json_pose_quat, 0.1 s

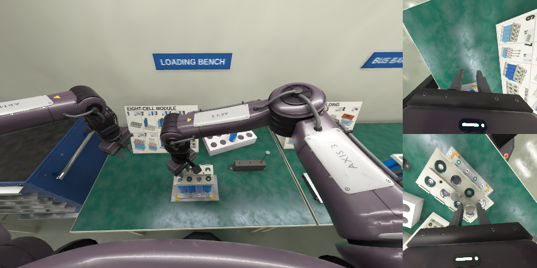R 398 96 179, 0 0 -100, -79 61 0, 30. L 447 358 226, 0 0 -100, 96 -27 0, 31. Base. Camera 135 7 737, 66 3 -75, 5 -100 0
{"right": {"position": [0.398, 0.096, 0.179], "rotation": [0.001, 0.443, -0.897, 0.000], "gripper": 0.030}, "left": {"position": [0.447, 0.358, 0.226], "rotation": [0.001, 0.798, 0.603, -0.001], "gripper": 0.031}, "base": [0.000, 0.000, 0.000]}

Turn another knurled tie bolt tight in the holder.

{"right": {"position": [0.398, 0.096, 0.180], "rotation": [0.001, 0.640, -0.769, 0.000]}}
